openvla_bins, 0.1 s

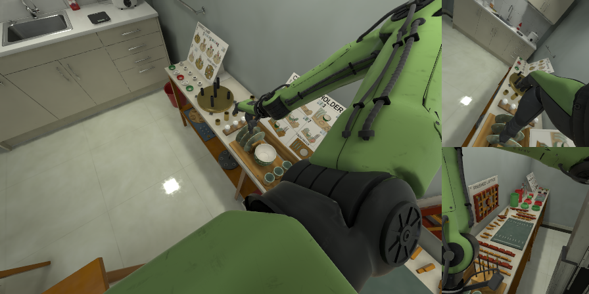R 94 -109 701, -3 46 89, -54 -76 37, 96, tips 15 -12 123, 21 106 124, 4 106 125, -13 107 122. Base. Head -32 59. Camera 856, 0 -52 -86

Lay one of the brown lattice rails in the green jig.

128 128 128 128 128 128 255 128 128 128 128 128 128 128 128 128 128 128 128 113 128 128 128 128
